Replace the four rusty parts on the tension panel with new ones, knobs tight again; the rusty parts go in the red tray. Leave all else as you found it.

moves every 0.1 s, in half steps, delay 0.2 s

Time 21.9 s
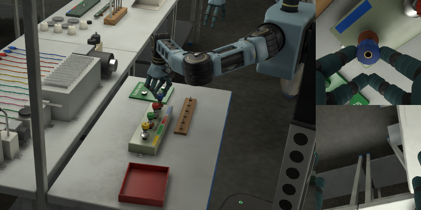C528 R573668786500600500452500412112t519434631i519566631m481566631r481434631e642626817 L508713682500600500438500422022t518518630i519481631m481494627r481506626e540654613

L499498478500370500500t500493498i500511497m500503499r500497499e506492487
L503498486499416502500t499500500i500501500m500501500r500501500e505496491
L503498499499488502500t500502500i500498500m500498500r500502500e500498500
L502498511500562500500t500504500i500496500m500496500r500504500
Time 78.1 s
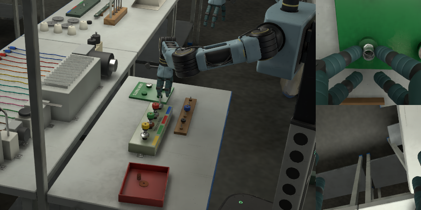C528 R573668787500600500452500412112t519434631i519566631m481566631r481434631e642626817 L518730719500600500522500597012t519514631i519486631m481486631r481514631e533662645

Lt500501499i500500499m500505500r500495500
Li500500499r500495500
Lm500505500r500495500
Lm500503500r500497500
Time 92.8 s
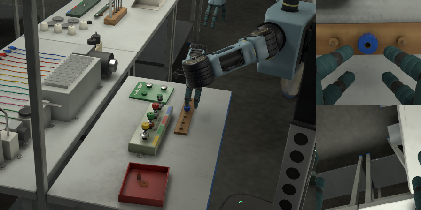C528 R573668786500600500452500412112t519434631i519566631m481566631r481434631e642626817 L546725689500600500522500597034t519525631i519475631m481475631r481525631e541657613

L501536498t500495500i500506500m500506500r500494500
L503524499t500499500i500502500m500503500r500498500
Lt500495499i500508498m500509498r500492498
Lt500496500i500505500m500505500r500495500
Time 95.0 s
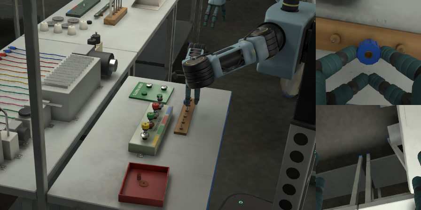C528 R573668786500600500452500412112t519434631i519566631m481566631r481434631e642626817 L545723689500600500498500600022t519519631i519481631m481494627r481506627e541657613

L456468504500380500500e494490504
L451472500500380500500e494486504
L446474498500380500500e497492503
L444474495500380500500e497492501
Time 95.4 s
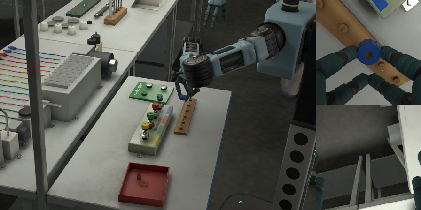C528 R573668786500600500452500412112t519434631i519566631m481566631r481434631e642626817 L538717690500600500429500570022t519519631i519481631m481494627r481506627e540656614

L444476491500380500500
L443474488500380500500
L442476484500380500500
L443474482500380500500
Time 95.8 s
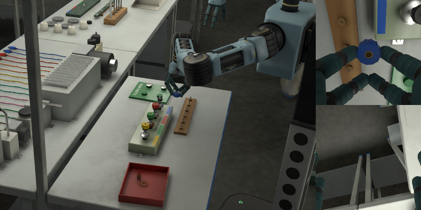C528 R573668786500600500452500412112t519434631i519566631m481566631r481434631e642626817 L528713689500600500400500509022t519519631i519481631m481494627r481506627e540654614

L442476478499380502500
L443476474499378502500
L444478472499378502500
L447484471500380500500
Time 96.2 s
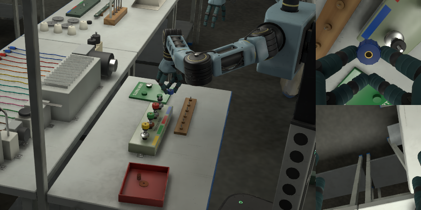C528 R573668786500600500452500412112t519434631i519566631m481566631r481434631e642626817 L518709686500600500418500443022t519519631i519481631m481494627r481506627e540654613

L451492470500384500500
L461506472500394500500
L474518476500412500500e505500493
L488516485499442502500e501496496
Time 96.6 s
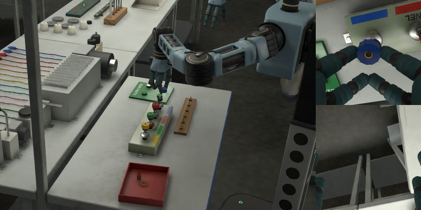C528 R573668786500600500452500412112t519434631i519566631m481566631r481434631e642626817 L509707681500600500471500404022t519519631i519481631m481494627r481506627e541653611

L496510492499470502500
hold
hold
hold
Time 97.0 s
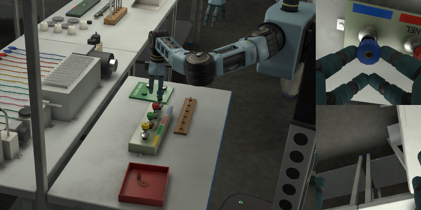C528 R573668786500600500452500412112t519434631i519566631m481566631r481434631e642626817 L507710679500600500497500400022t519519631i519481631m481494627r481506627e541653611

hold
L502502501
L502508501
L502512501
L503512499
hold
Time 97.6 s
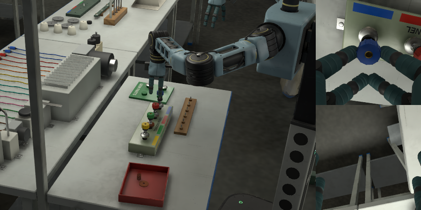C528 R573668786500600500452500412112t519434631i519566631m481566631r481434631e642626817 L507710680500600500497500400022t519519631i519481631m481494627r481506627e541653611

hold
hold
hold
L503504499i500521492m500507497r500493497
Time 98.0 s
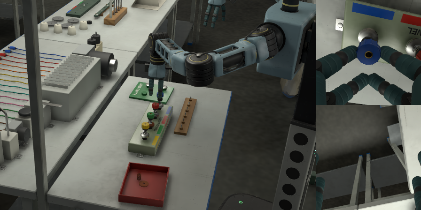C528 R573668786500600500452500412112t519434631i519566631m481566631r481434631e642626817 L507712679500600500497500400022t519519631i519481631m481494627r481506627e541653611

L504510501500508500500
L504510508500548500500
L505506515500596500500
L510500518500630500500
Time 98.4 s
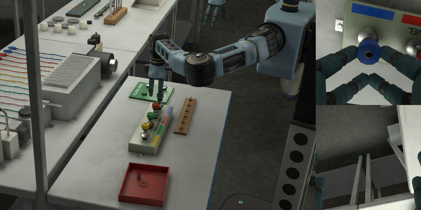C528 R573668786500600500452500412112t519434631i519566631m481566631r481434631e642626817 L508713680500600500490500401022t519519631i519481631m481494627r481506627e541654611

L515500518500646500500
L518500515500650500500
L521500512500652500500
L525500507500652500500
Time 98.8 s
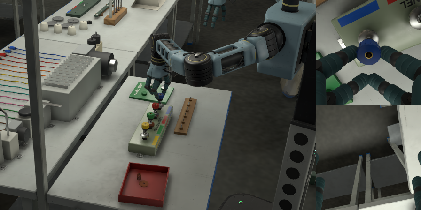C528 R573668786500600500452500412112t519434631i519566631m481566631r481434631e642626817 L509713683500600500423500436022t519519631i519482631m481494627r481506627e540654613

L525500502500652500500
L525500496500652500500e503490492
L524500491500652500500
L522500486500652500500
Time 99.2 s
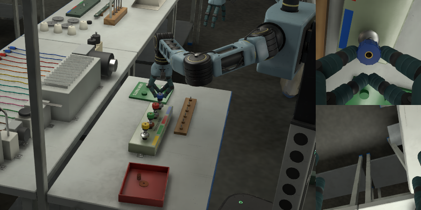C528 R573668786500600500452500412112t519434631i519566631m481566631r481434631e642626817 L513713684500600500402500518022t519519631i519482631m481494627r481506627e540654613

L519500483500652500500
L515500480500652500500
L510500478500652500500
L506500477500652500500
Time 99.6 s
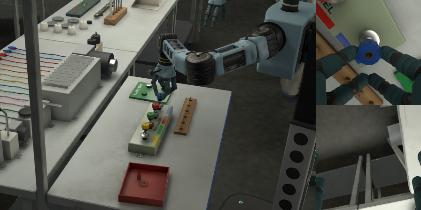C528 R573668786500600500452500412112t519434631i519566631m481566631r481434631e642626817 L516713682500600500450500587022t519519631i519482631m481494627r481506627e542652610

L500500475500652500500
L496500475500654500500
L491500478500654500500
L486500480500652500500e505492493
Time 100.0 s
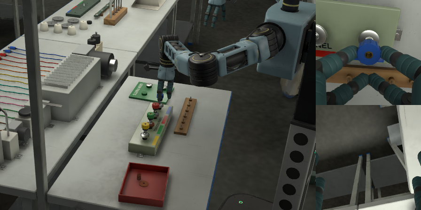C528 R573668786500600500452500412112t519434631i519566631m481566631r481434631e642626817 L516713678499600500534500594022t519519631i519482631m481494627r481506627e544651606

L482500485500652500500e501492496
L481500489500652500500e497492503
L479500495500652500500
L479500499498652499500
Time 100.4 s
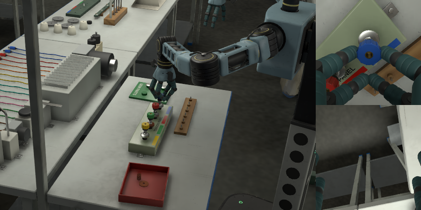C528 R573668786500600500452500412112t519434631i519566631m481566631r481434631e642626817 L514713675500600500594500534022t519519631i519482631m481494627r481506627e545650605

L479500505500652500500
L480500510500652500500
L483500513499644502500t500490497i500516494m500506497r500495497
L490500509499604502500t500497499i500505498m500502499r500498499
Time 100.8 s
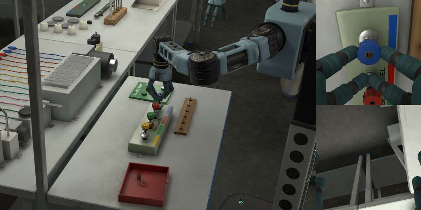C528 R573668786500600500452500412112t519434631i519566631m481566631r481434631e642626817 L510713675500600500587500450022t519519631i519482631m481494627r481506627e544650607

L496500505499550502500t500501500i500499500m500499500r500501500
L506500496500472500500t500503500i500497500m500497500r500503500
L512498489500408500500t500505500i500495500m500495500r500505500
L520498486500368500500t500506500i500494500m500487502r500512502e509496486
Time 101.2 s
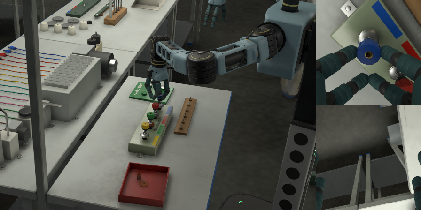C528 R573668786500600500452500412112t519434631i519566631m481566631r481434631e642626817 L508713677500600500562500421025t519521631i519480631m481493628r481508627e543651608

L525498490500350500500t500503500i500496500m500486503r500513503e509496486
L527498495500346500500t500500501i500499500m500488503r500511503e505494491
L528498499500344500500t500498500m500492502r500507502
L526498505500344500500t500499500r500504501
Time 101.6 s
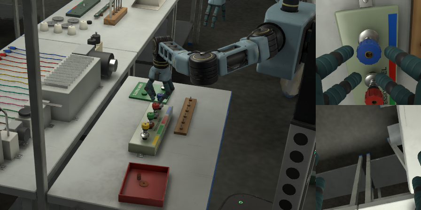C528 R573668786500600500452500412112t519434631i519566631m481566631r481434631e642626817 L512713675500600500599500489035t519526631i519475631m481480630r481520630e544650606

L525498509500342500500r500503501
L521500514500342500500
L517500519500342500500
L514500522500344500500
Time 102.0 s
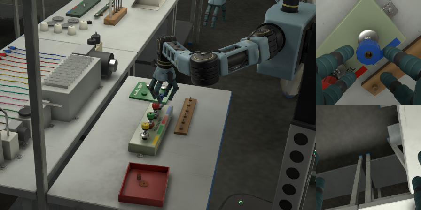C528 R573668786500600500452500412112t519434631i519566631m481566631r481434631e642626816 L515713676500600500571500571033t519525631i519475631m481476631r481524631e544650606

L509500524500344500500
L502498524500344500500e486504521
L496498524500342500500
L492498523500344500500
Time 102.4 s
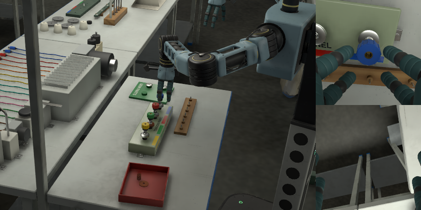C528 R573668786500600500452500412112t519434631i519566631m481566631r481434631e642626816 L517713680500600500489500599033t519525631i519475631m481476631r481524631e543652608

L487500519499344502500
L484500516499344502500
L480500510500342500500
L477498505502342501500
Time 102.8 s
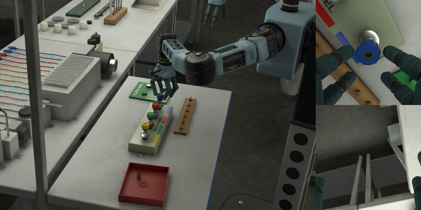C528 R573668786500600500452500412112t519434631i519566631m481566631r481434631e642626816 L515713683500600499416500554033t519525631i519475631m481476631r481524631e541653612

L477498498500344500500
L479498495500344500500e495498507
L481498489500344500500
L484498486499344502500
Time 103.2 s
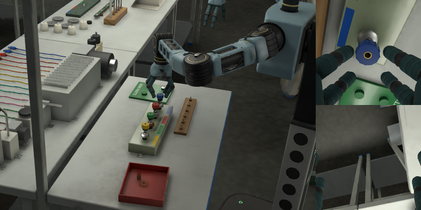C528 R573668786500600500452500412112t519434631i519566631m481566631r481434631e642626817 L510713684500600500406500467033t519525631i519475631m481476631r481524631e540654613

L486498480499344502500t500495500i500505500m500505500r500495500
L491500478500344500500
L496500475500352500500t500495500i500505500r500495500
L500498481500392500500t500495500i500505500m500504500r500495500
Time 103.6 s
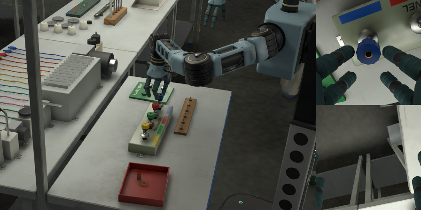C528 R573668786500600500452500412112t519434631i519566631m481566631r481434631e642626816 L508713681500600500466500406027t519521631i519478631m481479631r481521631e541654612

Lt500501500i500501500m500504500r500495500
Lt500497499i500506498m500504499r500495499
L503500499500494500500t500492497i500514495m500510496r500490496
Lt500487495i500521492m500516493r500484493
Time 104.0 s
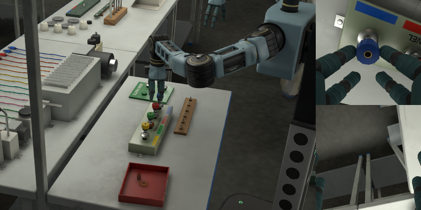C528 R573668786500600500452500412112t519434631i519566631m481566631r481434631e642626816 L507713679500600500513500401026t519520631i519479632m481483631r481516631e542654610

Lt500487495m500515493r500485493
Lt500486496i500521492
L501498504500526500500t500487496m500507498r500493497
L502498511500574500500
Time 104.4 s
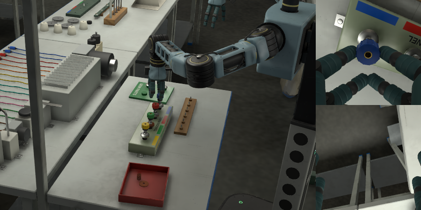C528 R573668786500600500452500412112t519434631i519566631m481566631r481434631e642626816 L507714679500600500513500401022t519519630i519480631m481494626r481506627e542654610

L506498519500618500500
L509498522500644500500
L514498522500654500500e491496514
L519498519500656500500e492492510
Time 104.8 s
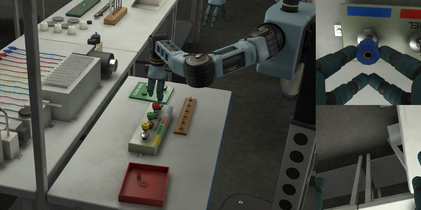C528 R573668786500600500452500412112t519434631i519566631m481566631r481434631e642626816 L508713681500600500461500408022t519518631i519481631m481494627r481506627e541655612

L524498515500658500500
L526498509500656500500
L527498503500656500500
L527498497500656500500
